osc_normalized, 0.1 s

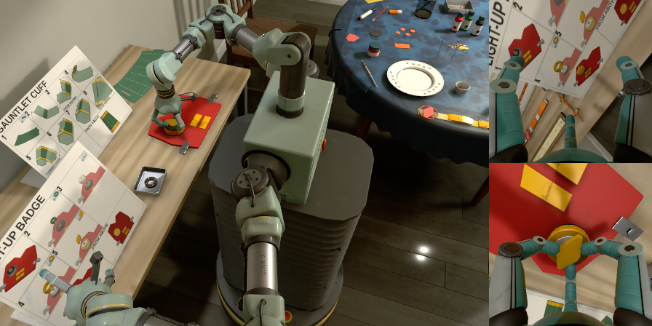R 464 -136 836, 0 0 -100, 2 100 0, 34, tips 0 -26 132, 22 12 132, -21 13 132. L 370 535 986, 71 -23 -66, -49 -84 -24, 142, tips 0 82 147, 71 -41 147, -71 -41 147. Base. Camera -113 730 1876, 21 -59 -78, -95 -32 -1

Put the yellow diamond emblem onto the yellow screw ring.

[0.000, 0.000, 0.000, 0.000, 0.000, 0.000, 0.49, 0.000, -0.019, 0.000, 0.013, 0.006, 0.000, -0.013, 0.006, 0.000, 0.000, 0.000, 0.000, 0.000, 0.000, 0.000, -1.00, 0.000, 0.000, 0.000, 0.000, 0.000, 0.000, 0.000, 0.000, 0.000, 0.000, 0.000, 0.000]
